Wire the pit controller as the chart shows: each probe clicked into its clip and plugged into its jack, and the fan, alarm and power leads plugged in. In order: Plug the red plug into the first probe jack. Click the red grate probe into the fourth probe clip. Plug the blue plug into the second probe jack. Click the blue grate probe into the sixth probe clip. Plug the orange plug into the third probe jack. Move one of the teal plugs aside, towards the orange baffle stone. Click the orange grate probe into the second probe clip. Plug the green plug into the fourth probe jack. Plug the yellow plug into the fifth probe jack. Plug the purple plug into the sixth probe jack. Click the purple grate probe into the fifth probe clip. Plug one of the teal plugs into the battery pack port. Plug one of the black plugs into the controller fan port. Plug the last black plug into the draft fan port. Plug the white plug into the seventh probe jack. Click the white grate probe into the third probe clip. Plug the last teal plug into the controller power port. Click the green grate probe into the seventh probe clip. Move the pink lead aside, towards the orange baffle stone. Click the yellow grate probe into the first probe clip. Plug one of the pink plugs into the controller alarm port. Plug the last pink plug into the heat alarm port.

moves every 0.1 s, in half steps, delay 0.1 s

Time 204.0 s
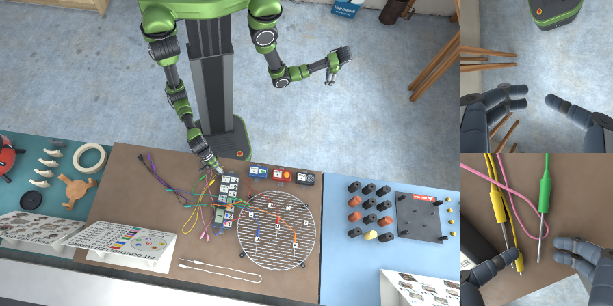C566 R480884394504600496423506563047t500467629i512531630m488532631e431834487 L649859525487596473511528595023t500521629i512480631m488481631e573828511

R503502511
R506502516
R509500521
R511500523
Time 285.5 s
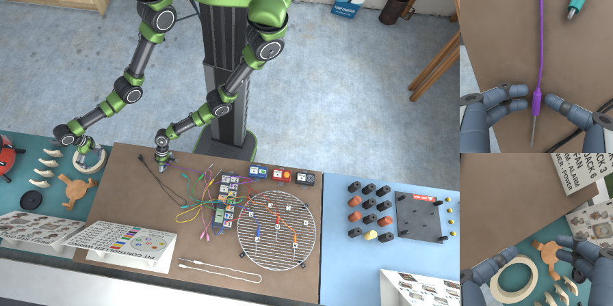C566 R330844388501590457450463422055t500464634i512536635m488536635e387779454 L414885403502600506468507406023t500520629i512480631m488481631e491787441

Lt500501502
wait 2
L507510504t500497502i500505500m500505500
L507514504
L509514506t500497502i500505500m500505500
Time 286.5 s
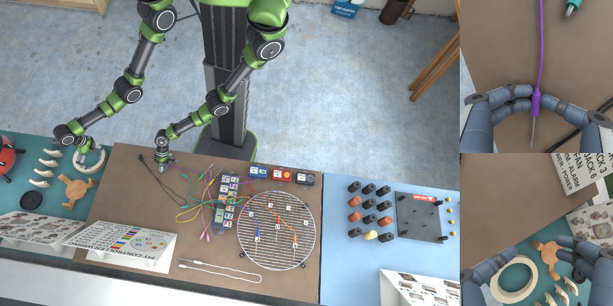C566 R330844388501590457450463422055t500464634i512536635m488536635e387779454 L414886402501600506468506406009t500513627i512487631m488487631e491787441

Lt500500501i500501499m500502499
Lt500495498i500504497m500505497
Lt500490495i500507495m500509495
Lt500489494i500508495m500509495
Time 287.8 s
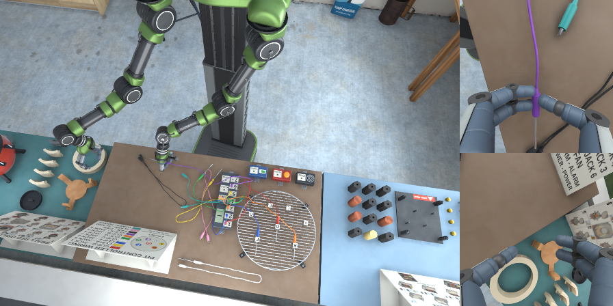C566 R330844388502590457450463422055t500464634i512536635m488536635e387779454 L418877401503600502468502405004t500511626i512490630m488489630e498791443

L628386469467488485500
L634388470467486485500
L636390471469482486500
L635390473473478485500
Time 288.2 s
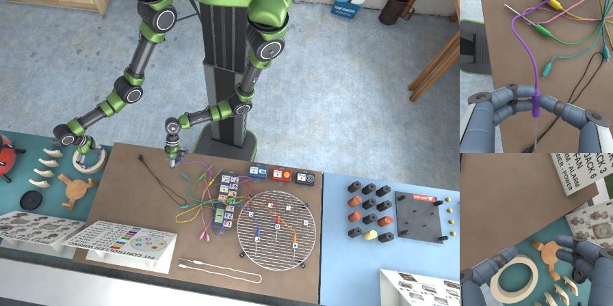C566 R330844388502590457450463422055t500464634i512536635m488536635e387779454 L438859396511598484473487404004t500511626i512490630m488489630e516798449

L635390473474474487500
L636388471476472488500
L636388471476468490500
L634388470478466490500
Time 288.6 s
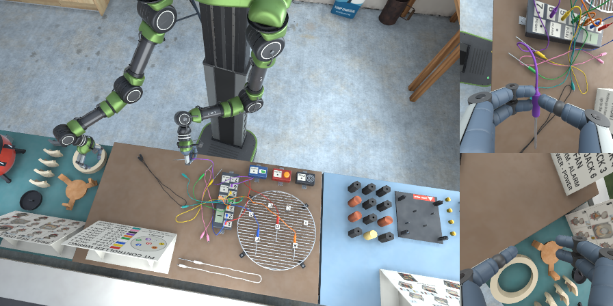C566 R330844388502590457450463422055t500464634i512536635m488536635e387779454 L459841391520594473485475404004t500511626i512490630m488489630e530801454

L635388473479462493500
L635388473481458493500
L635388473480454497500
L633388474482452497500
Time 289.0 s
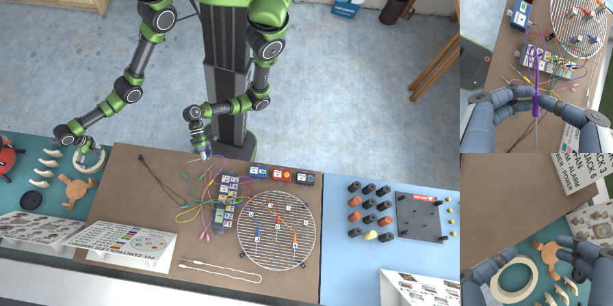C566 R330844388502590457450463422055t500464634i512536635m488536635e387779454 L480823386529590468504465406004t500511626i512490630m488489630e538801457

L634388477482448499500
L636386477481444503500
L637386480480440505500
L639388482480436507500
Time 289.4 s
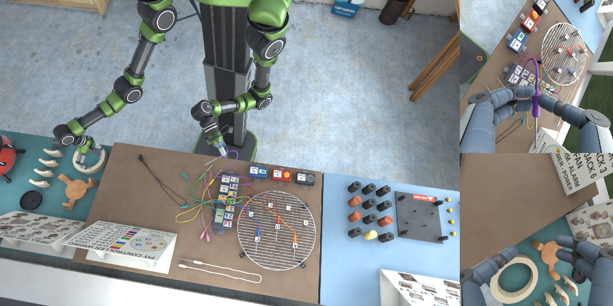C566 R330844388502590457450463422055t500464634i512536635m488536635e387779454 L499807383536588468526457413004t500511626i512490630m488489630e540801459

L642396485481432510500
L648410486481428512500
L642456485487434509500
L627526481499450506500
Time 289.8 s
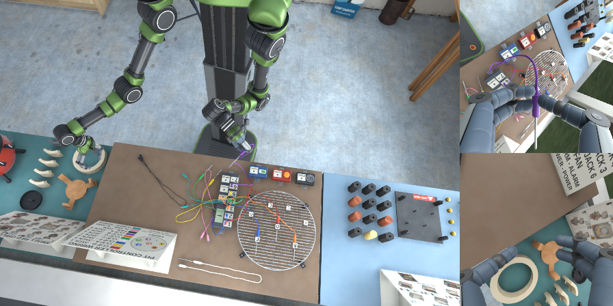C566 R330844388502590457450463422055t500464634i512536635m488536635e387779454 L524789380542587474561452437004t500511626i512490630m488489630e537801457

L605590477511466505500
L586632479516480508500
L571652481517486513500
L564662483515486520500
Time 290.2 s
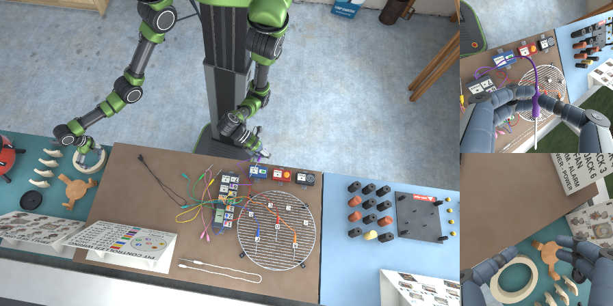C566 R330844388501590457450463422055t500464634i512536635m488536635e387779454 L540802376542590487573458447004t500511626i512490630m488489630e539801459

L560666484514482526500
L560666484510476532500
L559666486508472535500
L559668486505468538500
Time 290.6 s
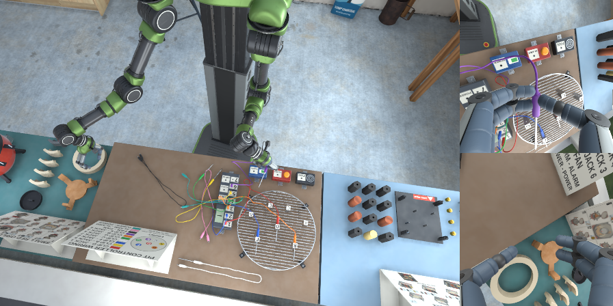C566 R330844388501590457450463422055t500464634i512536635m488536635e387779454 L549829374530595498584473453004t500511626i512490630m488489630e540801464

L559666488502464542500
L554662489499460543500
L544640491497466534500
L529610491496478524500t500491495i500509496m500510495
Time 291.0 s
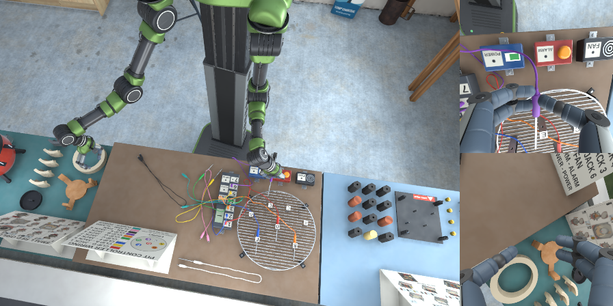C566 R330844388501590457450463422055t500464634i512536635m488536635e387779454 L557855372508600503595494470004t500511626i512490630m488489630e537801462

L514572493
hold
L502516500
hold
